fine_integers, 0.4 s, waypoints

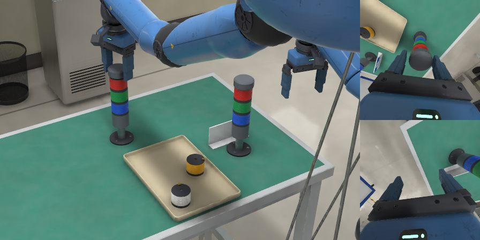R 522 -141 181, 0 0 -100, 0 100 0, 94. L 694 343 231, 0 0 -100, 85 53 0, 66. Base. Camera -734 646 1045, 79 -27 -56, -32 -95 1
52164,-14061,18134,0,-31410,4,9400,69402,34296,23090,-15167,-27490,-65,6590,0,0,0

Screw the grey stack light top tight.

52158,-14069,18133,0,-31414,1,9400,69369,34318,23104,-972,-31360,-51,6589,6,-5,-3
